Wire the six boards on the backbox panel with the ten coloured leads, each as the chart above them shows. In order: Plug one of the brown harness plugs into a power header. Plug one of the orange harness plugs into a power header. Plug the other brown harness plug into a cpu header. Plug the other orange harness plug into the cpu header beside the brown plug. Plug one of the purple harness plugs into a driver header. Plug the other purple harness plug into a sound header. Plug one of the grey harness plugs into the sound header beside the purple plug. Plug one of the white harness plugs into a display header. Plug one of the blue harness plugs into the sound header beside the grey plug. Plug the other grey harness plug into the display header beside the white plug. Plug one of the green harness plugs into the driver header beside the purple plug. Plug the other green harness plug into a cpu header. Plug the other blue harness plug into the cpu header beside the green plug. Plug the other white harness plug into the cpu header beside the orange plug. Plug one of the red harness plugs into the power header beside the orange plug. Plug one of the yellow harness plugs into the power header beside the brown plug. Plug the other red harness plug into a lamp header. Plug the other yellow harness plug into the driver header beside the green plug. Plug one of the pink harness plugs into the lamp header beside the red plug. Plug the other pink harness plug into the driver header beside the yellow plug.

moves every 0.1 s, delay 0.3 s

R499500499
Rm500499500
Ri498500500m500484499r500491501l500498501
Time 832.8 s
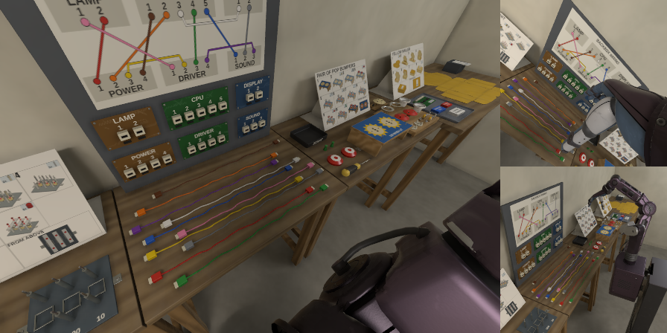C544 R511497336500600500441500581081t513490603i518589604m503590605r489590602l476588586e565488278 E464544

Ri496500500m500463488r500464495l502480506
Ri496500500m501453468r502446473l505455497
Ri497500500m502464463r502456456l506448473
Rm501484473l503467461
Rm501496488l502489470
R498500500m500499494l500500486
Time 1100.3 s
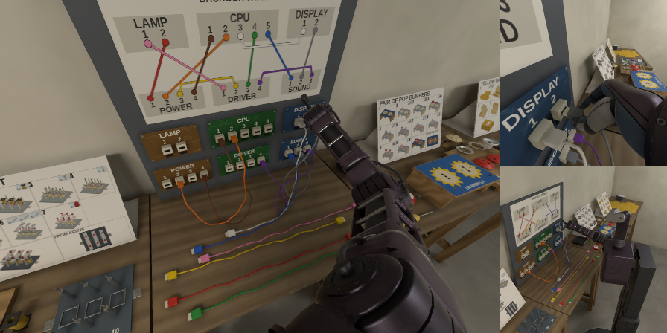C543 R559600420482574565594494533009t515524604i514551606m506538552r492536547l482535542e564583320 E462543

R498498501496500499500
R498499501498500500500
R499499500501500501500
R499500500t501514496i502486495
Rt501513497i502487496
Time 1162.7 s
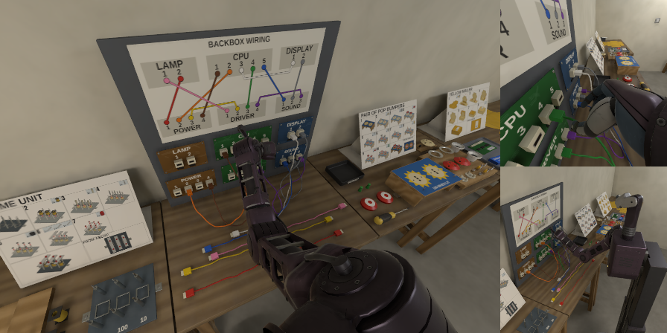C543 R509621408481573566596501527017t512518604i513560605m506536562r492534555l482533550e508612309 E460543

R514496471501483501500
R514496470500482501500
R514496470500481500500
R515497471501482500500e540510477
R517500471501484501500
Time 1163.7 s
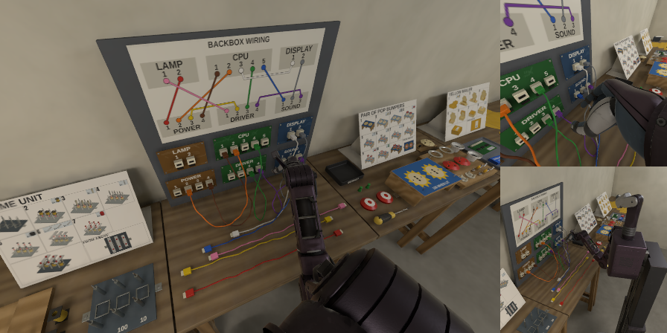C543 R522623378447571546566501575017t512518604i513560605m506536562r492534555l482533550e538626283 E460543

R467525482500482497500
R466525482500482498500
R466525481500482498500
R466524481500481497500
R467524481500481497500
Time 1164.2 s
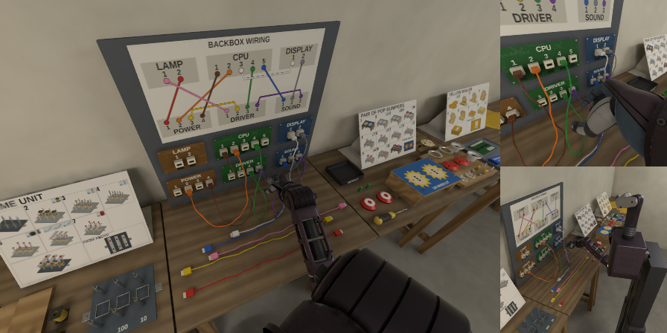C543 R508634368439574530542498591017t512518604i513560605m506536562r492534555l482533550e543627273 E460543

R466524481500481498500
R466525481500482498500
R466525481500482497500
R465525481500481497500
R465525482500481497500
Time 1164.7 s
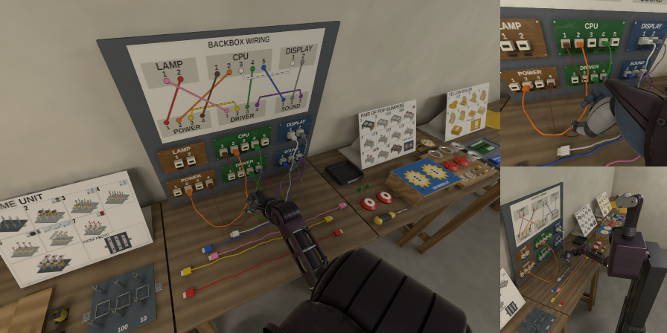C543 R490648358436577509509496600017t512518604i513560605m506536562r492534555l482533550e546626271 E460543

R467527483500483497500
R469530485500484498500
R473534487499486498500
R478535490500489498500
R484529494500492499500
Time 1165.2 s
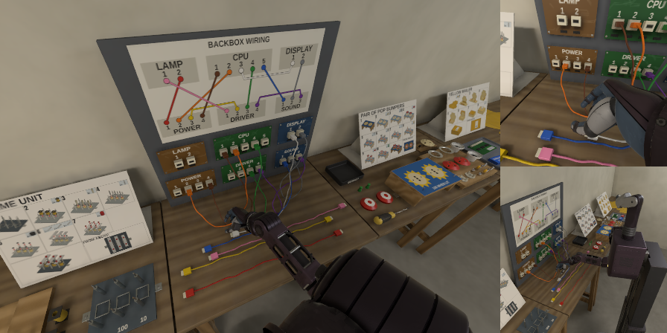C543 R473663348441580488476497597017t512518604i513560605m506536562r492534555l482533550e546626277 E460543

R489519496500495500500
R495509498
R498502498
hold
hold
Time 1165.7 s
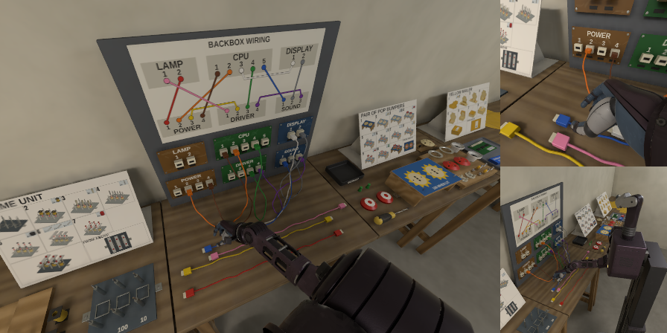C543 R465676345444581480463497593017t512518604i513560605m506536562r492534555l482533550e542625283 E460543

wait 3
R499500500
hold
R499500500
hold
hold
R495503498
R490507497501500500500
R486511496502500500500
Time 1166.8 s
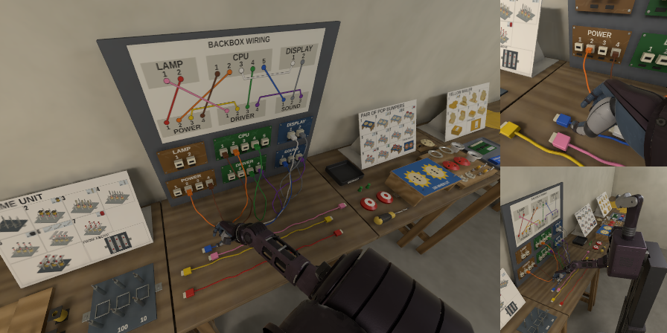C543 R465676345444581481464497593017t512518604i513560605m506536562r492534555l482533550e542625283 E460543

R484514496
R488515497501501500500
R493514498
R497510499
R499508499
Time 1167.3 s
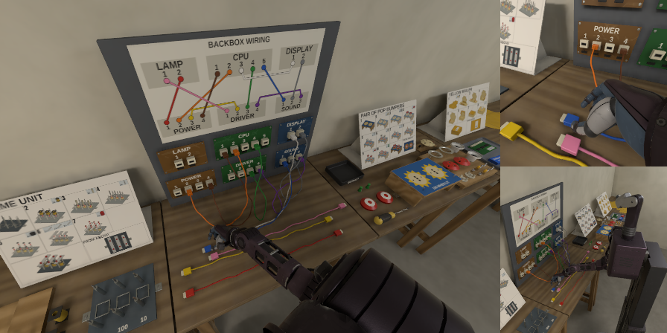C543 R459682343444581482464496593017t512518604i513560605m506536562r492534555l482533550e535627283 E460543

R499507500
R499507501
R499504501
hold
hold
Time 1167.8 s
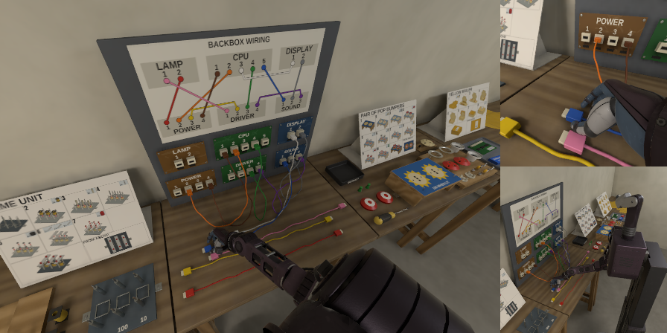C543 R458687344444581483464495593017t513519604i513560605m506536562r492534555l482533550e533626285 E460543

Rt499504500i500496500
hold
R499501499i500496500
Rt499504500i500496500
Ri500496500
Rt498504500i500496500
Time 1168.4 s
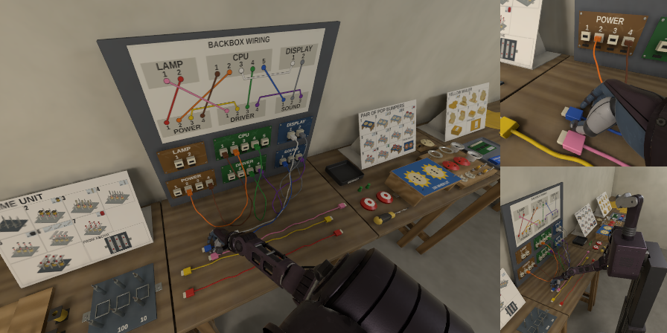C543 R458687344444581483464495593014t514520604i513557605m506536562r492534555l482533550e533626286 E460543

Rt498504500i500496500
Rt498504500i500496500
Rt498504499i500497499
Rt499510497i502491497m500500498r500500499l500500498
Rt500517494i503485494m500500497r500500497
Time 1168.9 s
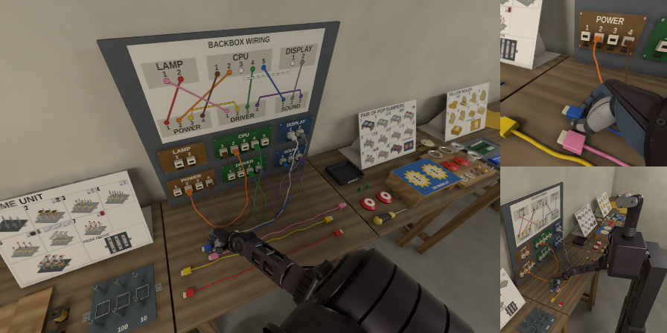C543 R458687344444581483464495593010t514522605i513552606m506536562r492534555l482533550e533626286 E460543

Rt500518494i503484494
Rm500500497l501500498
Rt500517495i502483494m500500497r500500498
Rr500500498l501500498
Rm500500497r500500498l500500498
hold
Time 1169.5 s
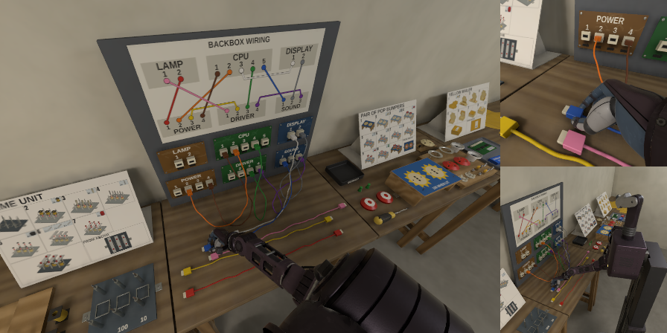C543 R458687344444581483464495593007t515524604i514551605m506536559r492534552l483533548e533626286 E460543

R499500499t500520493i503481492m500500497r500500498l500500498
R500496497t501523491i504478490
R502492494t501520493i504480492m500501498r500501498l500501498
R508485489500503500500t500513496i502487495
R515480483500506500500t500510497i502490496
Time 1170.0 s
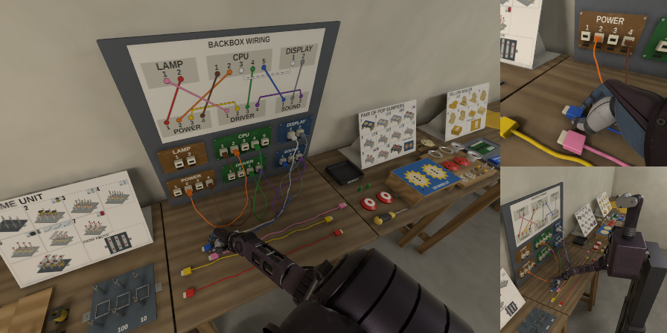C543 R458687343444581483464495593007t514524604i513551605m506536554r492533549l482533545e534626285 E460543

R525479480500510500500t500512497i502488496r499501499l500501499
R535482481500513499500t501515496i503486495e523501458
R542486491500516499500t501517495i503483494e528496470
R544490503500516500500t502520493i503481492r500501499l500501500
R546493513499516500500t502522492i503479491
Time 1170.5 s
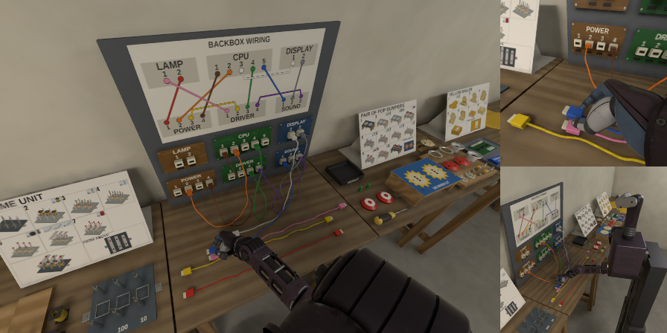C543 R469677336443581490478496597008t514524604i513551605m506537553r491535547l482534543e542628267 E460543

R548494517499516499500t502524490i504477489e515495490
R548494519499517499500r500501500e516494495
R548494520500517499500t502520493i504480492
R548494519500517499500t502517494i503482493
R547494519499517499500t502520493i504480492
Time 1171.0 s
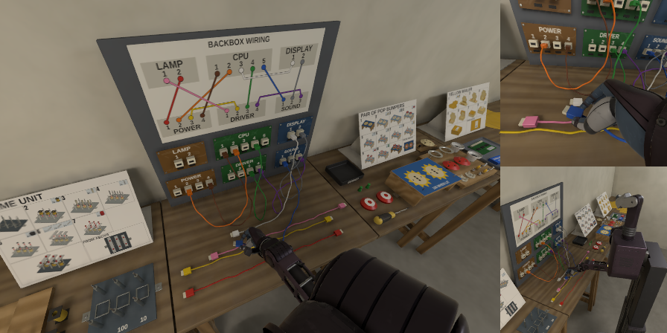C543 R495673342443582507508497600007t514525604i513551605m506537553r492536547l482535543e552625259 E460543

R542490521499517499500t502522492i504478490
R534484523500516499500t502524491i505477489e496502505
R522474526500517499500e495503513
R511465529500517499500t501520493i503480492e488505520
R503460531499517499500t501522491i504478490
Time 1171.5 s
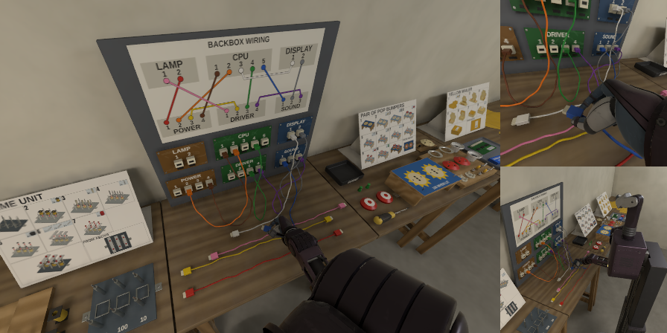C543 R519668354448582523538498592007t515525604i513551605m506537553r492536547l482535543e552625258 E460543

R500457532499517499500t501520493i502480491
R499455533499517499500t504517494i496482492
R498456533500517499500t507520493i501480491
R498458534500517499500t505518494i503483493
R498462536499517499500t501511497i501490497m500501499e464491548
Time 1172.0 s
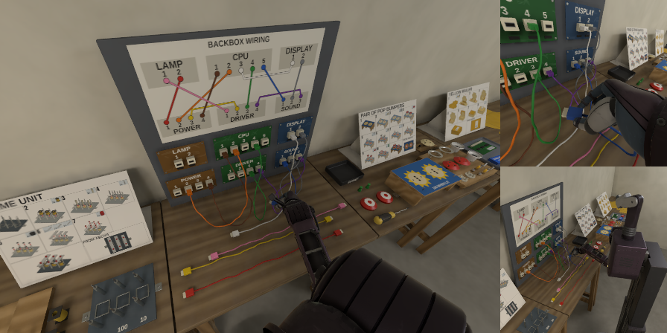C543 R523646371459583536565499576007t513524604i513551605m506537553r492536547l482535543e541628273 E460543

R498469541499517499500e456485549
R496475545500516499500i502489496e456479549
R494481547500515499500t499514496i503486495e459473547
R494486547500515499500t499517495i503483494e461467545
R493491541500512499500t500520493i503482492m500500501e469466537
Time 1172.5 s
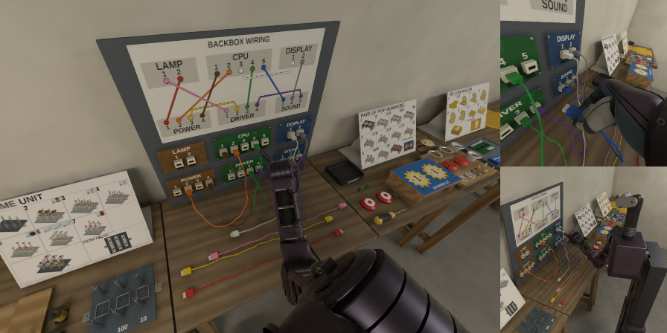C543 R523628392472584546585499552008t516524604i513552605m506538552r492536547l482535543e521621298 E460543

R491496533500507499500t500522492i503479491e482470530
R491500526500503499500t501524491i505477489
R492504520
R494504513
R496502507501500500500
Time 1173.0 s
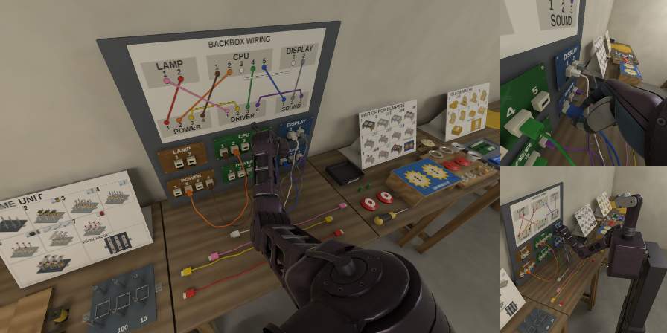C543 R520624413482585549593499536008t516524604i513551605m506538553r492536547l482535543e508605316 E460543

R498500503t500521493i504481492
Rt499513496i502488496
Rt499510497i502490497
hold
Ri501489496
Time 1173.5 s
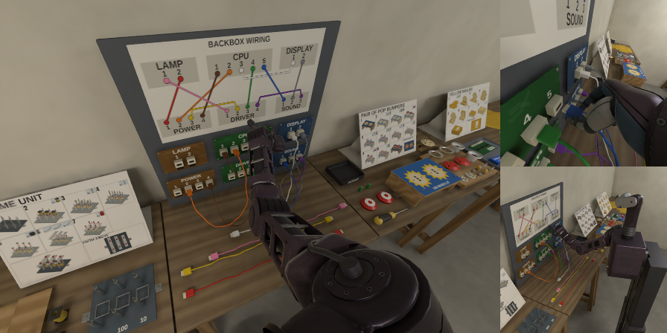C543 R518626418482585550593498536008t515524604i514551605m506538553r492536547l482535543e508601320 E460543

hold
hold
hold
hold
R500498498
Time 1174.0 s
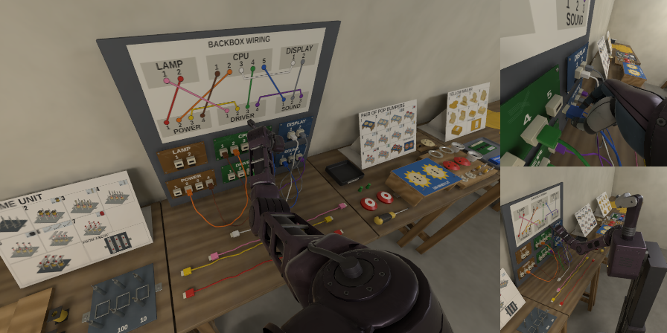C543 R518626418482585550593498536009t515524604i513551605m506538553r492536547l482535543e508602320 E460543

hold
R500499498
hold
hold
R498498500501498496500
R496497503501496494500
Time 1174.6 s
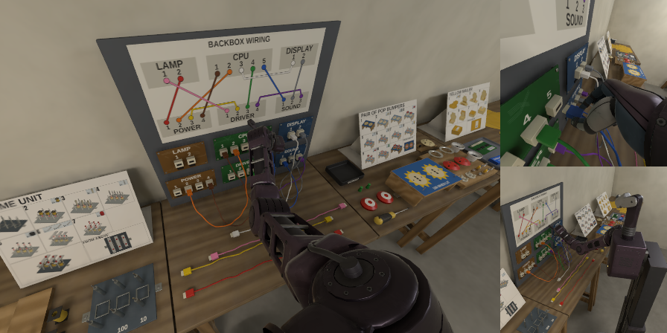C543 R518626418482585550593498536009t515524604i513551605m506538553r492536547l482535543e508602320 E460543

R496497503501497495500
R498498502
R498499502
hold
R499499501501500501500
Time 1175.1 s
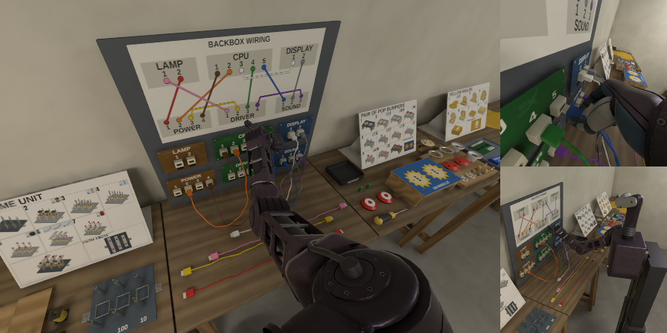C543 R517625419486585550592492539009t515524604i513551605m506538553r492536547l482535543e508601320 E460543

R499499501502500501500
R499499501499500500500
R499498501496500499500t501512497i502488496
R499498501498500500500t502515496i503486495
R499499501501500501500t502517495i503484494
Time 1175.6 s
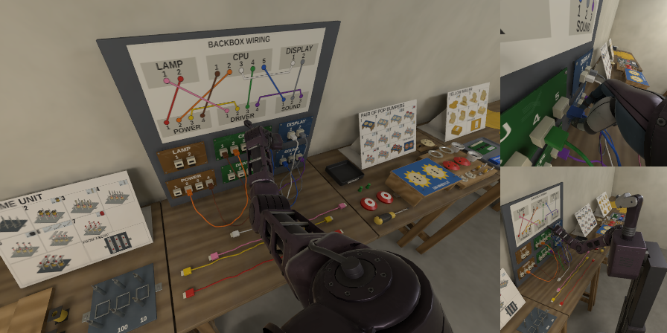C543 R516625421485585551592493539009t514524604i513551605m506538553r492536547l482535543e508600322 E460543

Rt503520493i503481492
Rt503522492i503479491
Rt504524490i505477489
Rt504524491
hold
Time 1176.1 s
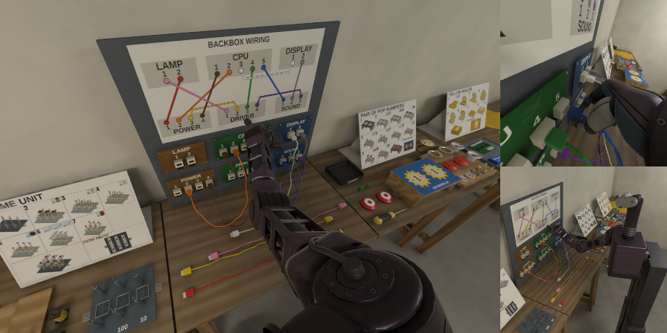C543 R517625421485586550592494539008t513525604i513551605m506538553r492536547l482535543e508599323 E460543

R499500500501500501500
R499500499506501504500
R499501498511503507500
R499501498513503508500
R499501498512503508500
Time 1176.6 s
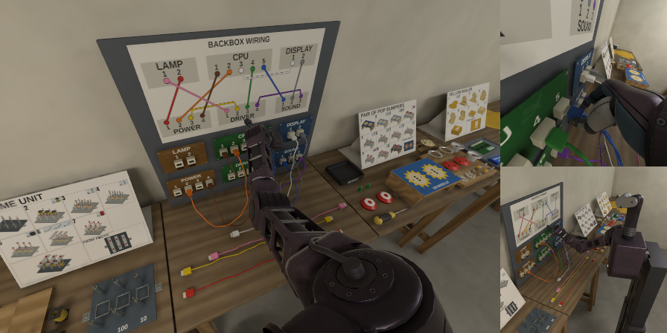C543 R517625421482582554592495538008t513525604i513551605m506538553r492536547l482535543e508600321 E460543

R500500499508502505500
hold
hold
hold
R498501500504501501500t505528488i505474487
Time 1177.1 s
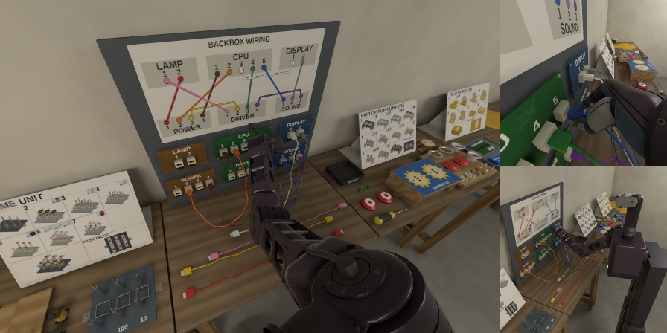C543 R517625421478572565594498534008t513525604i513551605m506538553r492536547l482535543e508605317 E460543

R497503500507502502500t507536481i508467480
R497501501502502501500t507537480i508466479
R497497503496502499500t507538479i509465478
R497496504494502498500
R497497504495501499500
R497500503501501502500t507537480
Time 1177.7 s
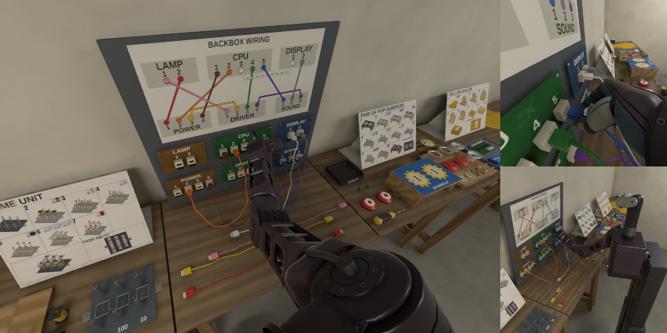C543 R516626422478570568595499532007t514525604i513551605m506538553r492536547l482535543e507605317 E460543

R497503503507501504500
R497505502510501505500
R497504503508500504500
R497500504500500500500
R497495505491500496500
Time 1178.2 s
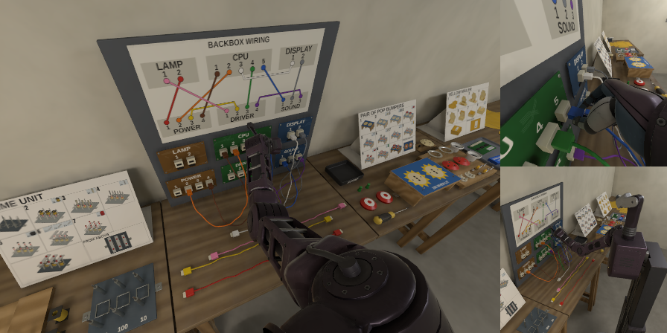C543 R515626422478569569596501529007t513526604i513551605m506538553r492536547l482535543e507605317 E460543

R496493506486500494500
R496493506487500495500
R497499504497500499500
R497503502508500504500
R497506501514500506500
